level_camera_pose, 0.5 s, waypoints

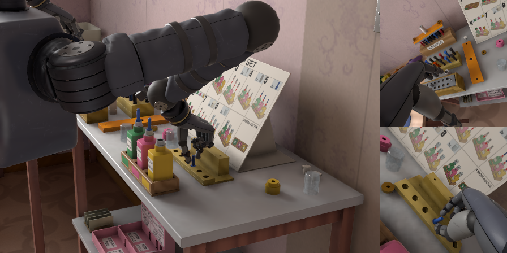R 15 548 1306, 4 100 4, 71 -5 70, 8, tips 15 30 125, 15 63 126, 6 44 74, -10 40 66, -21 39 59. L -361 332 1592, 0 100 0, -73 0 -68, 96, tips 15 12 123, 21 -106 124, 4 -106 125, -13 -107 122, -28 -104 102. Base. Camera 1413, 0 34 94, 100 -1 0
R504637577504600504571495570008t500500500i500500500m500500500r500500500l500500500 L410583648500600500427500432096t500500500i500500500m500500500r500500500l500500500 B500500500

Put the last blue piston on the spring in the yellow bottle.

R504637577504600504571495570000t500506500i501495500r500500499l501500500
